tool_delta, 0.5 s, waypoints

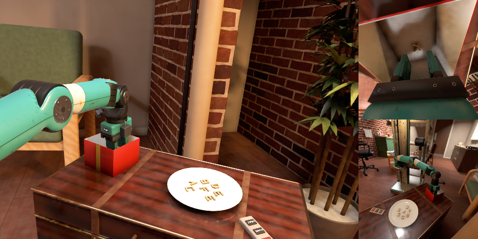R -176 388 810, 2 99 11, 50 -10 86, 39. Camera 925, 3 32 95, 100 -9 0

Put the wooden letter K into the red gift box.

R489507397500500500555
